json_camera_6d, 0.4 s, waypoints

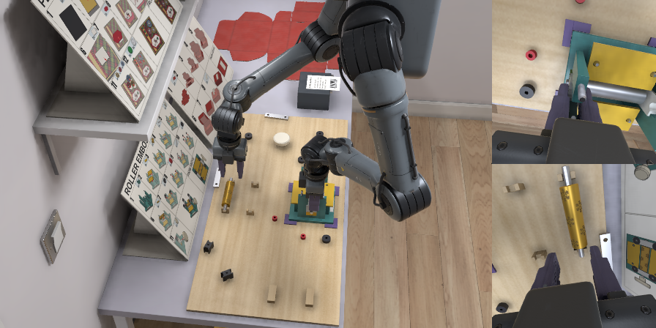R -43 24 1977, 4 71 71, -99 -7 12, 42. L 196 114 1884, 3 70 71, 13 -71 69, 16. Base. Camera 1498, -3 -71 -71
{"right": {"position": [-0.043, 0.024, 1.977], "rotation": [-0.139, 0.705, -0.695, -0.990, -0.072, 0.124], "gripper": 0.042}, "left": {"position": [0.196, 0.114, 1.884], "rotation": [-0.991, -0.071, 0.118, 0.133, -0.708, 0.694], "gripper": 0.016}, "base": [0.000, 0.000, 0.000]}

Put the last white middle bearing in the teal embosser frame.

{"right": {"position": [-0.043, 0.024, 1.977], "rotation": [-0.141, 0.705, -0.695, -0.989, -0.074, 0.126], "gripper": 0.042}, "left": {"position": [0.196, 0.114, 1.885], "rotation": [-0.990, -0.071, 0.118, 0.134, -0.707, 0.694], "gripper": 0.031}, "base": [0.000, 0.000, 0.000]}
